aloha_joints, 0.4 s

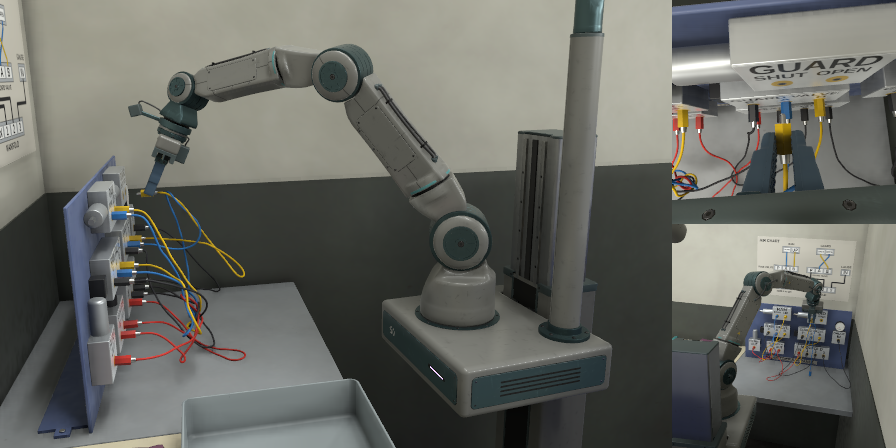R joints 27 31 -16 72 26 59 -44, 614 -349 321, 42 -3 -91, -9 -100 -1, 13. Torso joints 521. Base. Camera 648 1034 555, -30 -92 -23, -95 31 -1
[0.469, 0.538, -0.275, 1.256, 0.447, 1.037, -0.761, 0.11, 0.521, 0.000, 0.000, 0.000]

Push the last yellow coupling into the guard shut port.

[0.478, 0.558, -0.263, 1.229, 0.458, 1.037, -0.778, 0.00, 0.521, 0.000, 0.000, 0.000]
